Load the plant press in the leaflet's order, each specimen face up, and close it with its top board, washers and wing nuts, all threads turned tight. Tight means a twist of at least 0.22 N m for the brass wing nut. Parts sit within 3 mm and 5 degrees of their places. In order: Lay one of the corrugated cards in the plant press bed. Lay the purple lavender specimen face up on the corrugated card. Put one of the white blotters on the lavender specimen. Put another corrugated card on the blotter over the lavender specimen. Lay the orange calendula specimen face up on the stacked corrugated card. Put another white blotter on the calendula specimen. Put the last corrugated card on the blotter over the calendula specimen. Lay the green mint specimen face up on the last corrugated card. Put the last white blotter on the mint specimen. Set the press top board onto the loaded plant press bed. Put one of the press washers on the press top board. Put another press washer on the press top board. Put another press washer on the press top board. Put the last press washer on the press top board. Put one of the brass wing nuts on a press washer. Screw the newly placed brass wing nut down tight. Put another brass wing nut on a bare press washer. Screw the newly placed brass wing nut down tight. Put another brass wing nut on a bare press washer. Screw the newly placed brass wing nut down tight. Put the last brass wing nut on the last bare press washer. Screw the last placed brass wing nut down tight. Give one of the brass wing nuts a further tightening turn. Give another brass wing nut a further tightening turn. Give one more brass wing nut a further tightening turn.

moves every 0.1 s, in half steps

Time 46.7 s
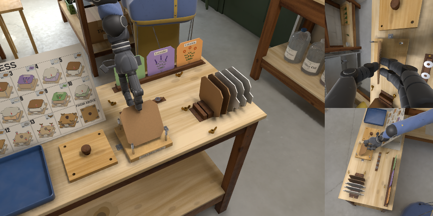C544 R480653411524584451463555575000t500490676i515511677m485511677e368559509

R509512478
R507508483
R507504491
hold
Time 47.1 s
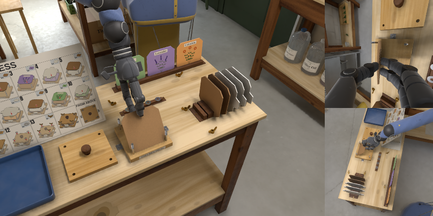C544 R481656407524584452463554576000t500490676i515511677m485511677e371560508

hold
hold
R502498502500498500500t500509496i500492497m500492497
Rt500503499i500497499m500497499
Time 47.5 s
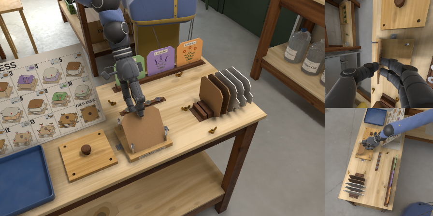C544 R481656407525584452462554575000t500490676i515511677m485511677e371560507

Rt500499500i500501500m500501500
Rt500498500i500502500m500502500
Rt500497500i500503500m500503500
Rt500496500i500504500m500504500
Rt500488500i500510500m500510500
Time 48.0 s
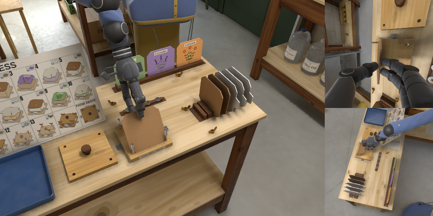C544 R481656407525584452462554575006t500486676i515515677m485515677e371560507

Ri500508500m500508500
Ri500506501m500506501
hold
R501498504t500499501
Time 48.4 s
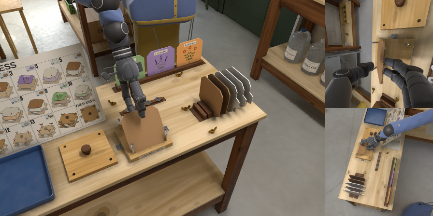C544 R481656407525584452462554575025t500476676i515523678m485523678e371560507

R498504511
R495512517
R492528524
R490542526
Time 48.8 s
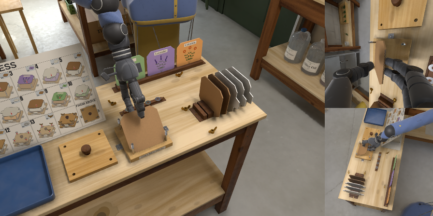C544 R480659410525584452462554575026t500475677i515523678m485523678e369562508

R488552526
R490552524e484528501
R493548519e488524500
R496540515e495522497
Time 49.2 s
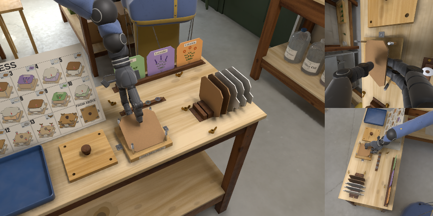C544 R478670414525584452462554575026t500475677i515523678m485523678e366566508

R496530513502500502500
R496516515507500503500
R493508519511500504500
R492498524513500508500
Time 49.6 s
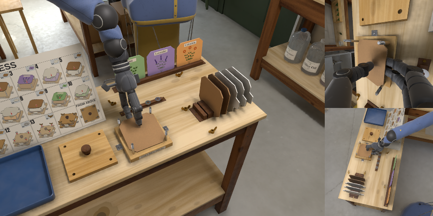C544 R476675417523587456462550578026t500475677i515523678m485523678e367568508

R491484522518500509500
R495468519522500513500
R499448520524500512500
R509432529522500513500e543446493
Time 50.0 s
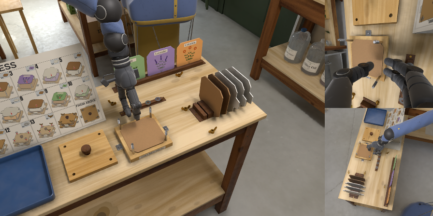C544 R475670421517593468458536583025t500475677i515523678m485523678e372562506

R518424548518502509500
R525428567514502510500
R530438586511500508500
R534446598511500506500e517460507
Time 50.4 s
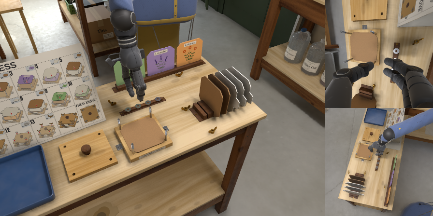C544 R479657434512597478457525587025t500475677i515523678m485523678e377551507

R537454603511500506500e517462507
R537456607511500506500e519464507
R537460607511500506500e519470505
R538462609511500504500e523466506
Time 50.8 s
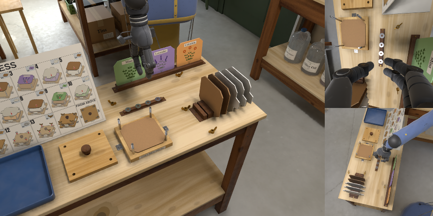C544 R486648455509598484457518588025t500475677i515523678m485523678e380543509

R538466611511500504500e531440517
R540470613511500504500e535438519
R538474613511500506500e536454510
R540480611511500506500e535472501
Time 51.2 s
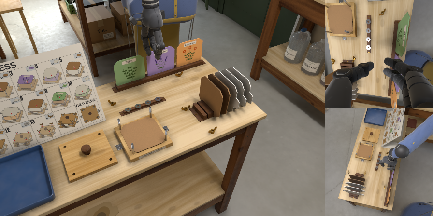C544 R494642478505599490457512589025t500475677i515523678m485523678e387531513

R536488602513500506500e536482494
R531496590515500506500e535488492
R523502567513500506500e529496489
R517504544511500504500
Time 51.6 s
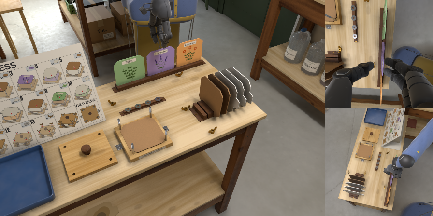C544 R500642496501600497457503590025t500475677i515523678m485523678e395527512

R509504521
hold
R501498504
hold
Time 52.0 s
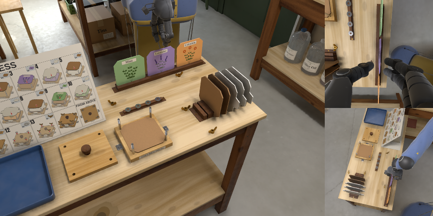C544 R501642498500600500457500590025t500475677i515523678m485523678e396528511

hold
hold
R500504502t500506500i500495500m500495500
R496512503
R490522502t500506500i500494500m500494500
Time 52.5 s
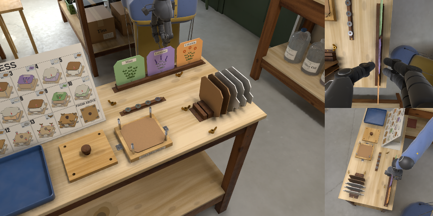C544 R501644498500600500457500590018t500479677i515520678m485520678e396529510

R488528502500500502500t500502499i500498499m500498499
R492530503t500507497i500495498m500495498
R498528502t500503499i500498499m500498499
R500526502t500506498i500495499m500495499
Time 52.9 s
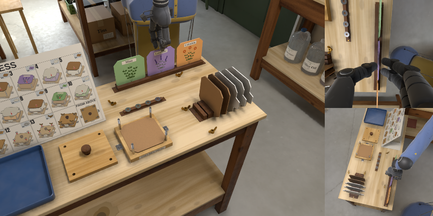C544 R499650498499600501457499590007t500485675i515515677m485515677e396533508

R501522504t500509497i500493498m500493498e499512494
R501516504t500510496i500492497m500492497
R502510502t500494503i500503502m500503502
Rt500491504i500505503m500505503
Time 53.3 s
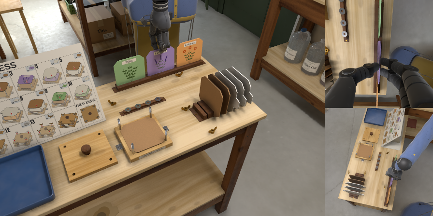C544 R499654498499600501457499590000t500491673i515511676m485512676e396534507

Rt500490504i500506503
R502498502t500496501i500502501m500502501
Rt500500499
Rt500506499i500494499m500494499
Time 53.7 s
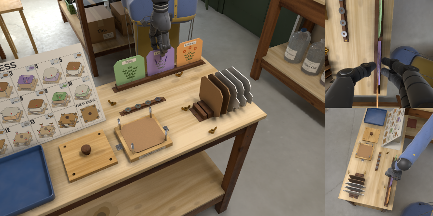C544 R499655498500600501457499590012t500482677i515516679m485516679e396534507

hold
Rt500505500i500494499m500494499
Rt500505500i500495500m500495500
R501498504t500505500i500496500m500496500
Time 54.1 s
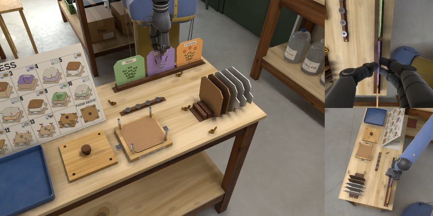C544 R499655498500600501457499590000t500487677i515510678m485510678e396534507

Rt500504498i500498499m500497499
Rt500509495i500494496m500493496
Rt500513493i500490495m500489495
R502496502m500490495
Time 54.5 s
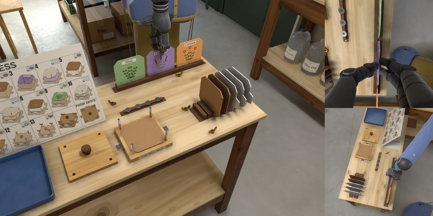C544 R499655498500600501457499590000t500489676i515509677m485509678e396534507

R502488502t500513494i500490496m500489495
R502478502
R502462502498500498500
R505448495496500499500
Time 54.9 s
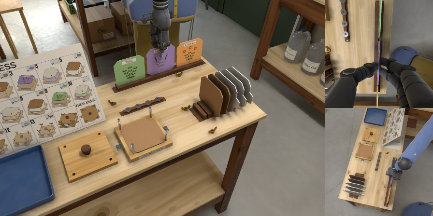C544 R499651498500600500457500590000t500489676i515509677m485509678e395533508

R511436478491500495500
R518434459487500494500e489472522
R516444435485500492500e489480518
R512454413483500493500e486492512
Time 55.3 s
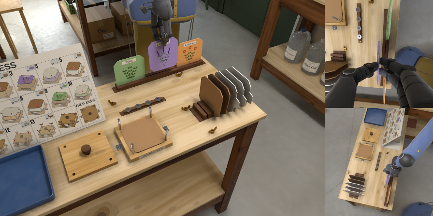C544 R501638489504600492457509590000t500489676i515509677m485509677e393527513

R502466398482500491500e479506507
R495474393483500493500
R491478390483500493500
R489482390483500493500e479520497
